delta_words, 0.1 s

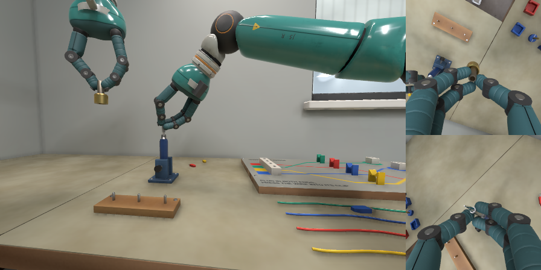R -94 -11 377, -62 74 26, 66 32 68, 0, tips 0 -7 145, 12 10 147, -12 5 145. L -195 -83 296, -1 100 -1, -96 -1 -28, 0, tips 0 10 145, 12 -11 146, -12 -3 145. Base. Camera 121, 0 6 100, 100 0 0

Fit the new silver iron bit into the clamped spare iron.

R down 3 open 1t500505498i500493497m500499499 L right 0t500496498i500507497m500500500 B500500500
